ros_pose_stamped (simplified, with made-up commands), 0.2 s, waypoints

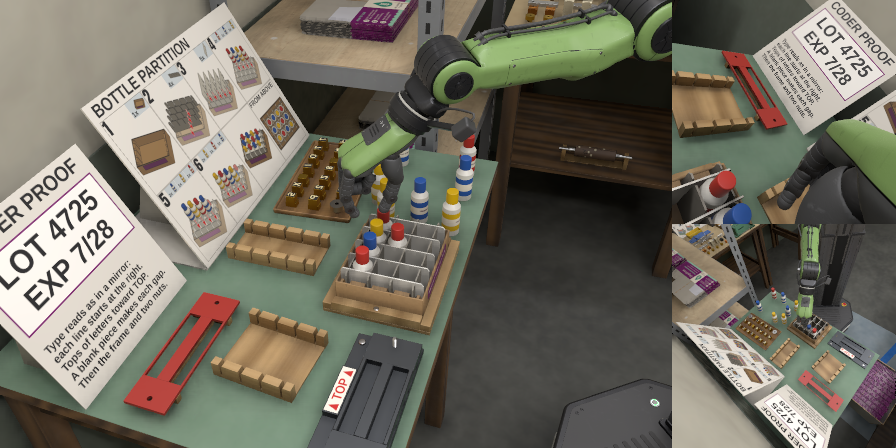R 556 -246 126, -1 -8 -100, 99 -12 0, 15, tips 15 26 124, 15 68 126, 6 43 74, -10 40 66. Base. Camera 808 456 688, -22 -75 -62, -95 31 -5
pose: {position: {x: 0.5556, y: -0.2455, z: 0.1258}, orientation: {x: 0.749, y: 0.662, z: -0.031, w: 0.025}}
gripper: {position: 0.0151}
thumb: {thumb_x: 0.0151, thumb_y: 0.0258, thumb_z: 0.1245}
index: {index_x: 0.0152, index_y: 0.0682, index_z: 0.1259}
middle: {middle_x: 0.0063, middle_y: 0.0434, middle_z: 0.0740}
ring: {ring_x: -0.0099, ring_y: 0.0403, ring_z: 0.0657}
base: {forward: 0.0000, left: 0.0000, turn_left: 0.000}

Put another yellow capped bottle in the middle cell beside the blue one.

pose: {position: {x: 0.5047, y: -0.3252, z: 0.1200}, orientation: {x: 0.783, y: 0.617, z: -0.063, w: 0.046}}
gripper: {position: 0.0152}
thumb: {thumb_x: 0.0153, thumb_y: 0.0257, thumb_z: 0.1244}
index: {index_x: 0.0157, index_y: 0.0685, index_z: 0.1259}
middle: {middle_x: 0.0061, middle_y: 0.0429, middle_z: 0.0733}
ring: {ring_x: -0.0099, ring_y: 0.0403, ring_z: 0.0648}
